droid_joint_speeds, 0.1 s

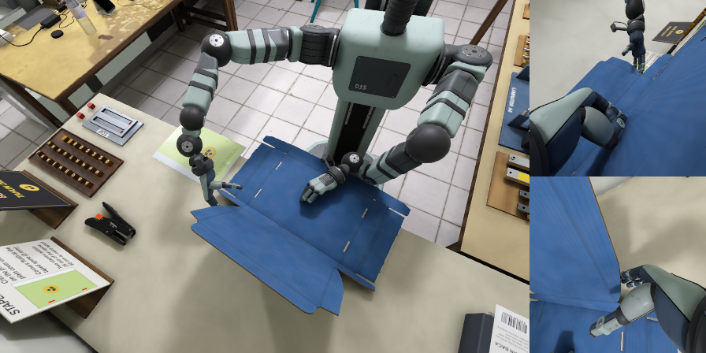R joints 113 62 51 78 28 -37 7, 576 -308 898, 1 93 -37, 72 -26 -64, 81, tips 13 -11 103, 18 89 104, 4 90 105, -10 91 102. L joints 95 -13 19 103 -74 72 -94, 470 -119 809, 60 -41 -69, -57 39 -72, 0, tips 18 -37 67, 14 -40 104, 5 -36 63, -9 -34 56. Torso joints 640. Base. Camera 821 -71 1606, -44 -21 -87, -33 94 -6

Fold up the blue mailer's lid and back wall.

[0.05, -0.15, -0.17, -0.01, 0.04, -0.13, -0.38, 0.00, 0.000, 0.000, 0.000, 0.000, 0.000, 0.000, 0.000, 0.000, 0.000, 0.000, 0.000, 0.000, 0.00, 0.00, 0.00, 0.00, 0.00, 0.00, 0.00, 1.00, 0.000, 0.000, 0.000, 0.000, 0.000, 0.000, 0.000, 0.000, 0.000, 0.000, 0.000, 0.000, 0.000, 0.000, 0.000, 0.00]
